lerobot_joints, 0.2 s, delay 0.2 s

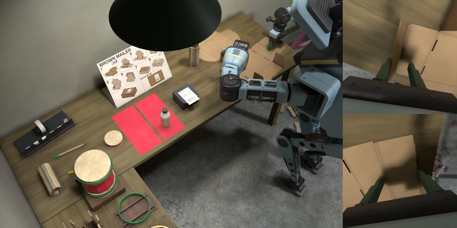R joints 106 45 -81 107 76 -87 60, 502 -206 14, 0 4 -100, 1 -100 -4, 86. L joints 124 41 -97 109 85 -85 69, 497 185 57, 0 4 -100, 2 -100 -4, 41. Torso joints 259. Base. Camera -199 1354 1531, 42 -41 -81, -72 -69 -3
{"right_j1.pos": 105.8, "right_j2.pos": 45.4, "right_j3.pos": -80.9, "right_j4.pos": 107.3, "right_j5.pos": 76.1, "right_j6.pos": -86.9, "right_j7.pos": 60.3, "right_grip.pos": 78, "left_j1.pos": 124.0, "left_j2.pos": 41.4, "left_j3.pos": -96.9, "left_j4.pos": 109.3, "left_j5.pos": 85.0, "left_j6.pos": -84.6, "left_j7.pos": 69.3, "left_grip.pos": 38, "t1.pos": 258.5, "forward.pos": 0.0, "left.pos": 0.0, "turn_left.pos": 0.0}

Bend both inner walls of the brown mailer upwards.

{"right_j1.pos": 105.8, "right_j2.pos": 45.4, "right_j3.pos": -81.0, "right_j4.pos": 107.3, "right_j5.pos": 75.7, "right_j6.pos": -87.1, "right_j7.pos": 60.4, "right_grip.pos": 77, "left_j1.pos": 125.2, "left_j2.pos": 41.7, "left_j3.pos": -94.9, "left_j4.pos": 109.6, "left_j5.pos": 86.4, "left_j6.pos": -85.9, "left_j7.pos": 69.6, "left_grip.pos": 59, "t1.pos": 258.2, "forward.pos": 0.5, "left.pos": 0.0, "turn_left.pos": 0.0}
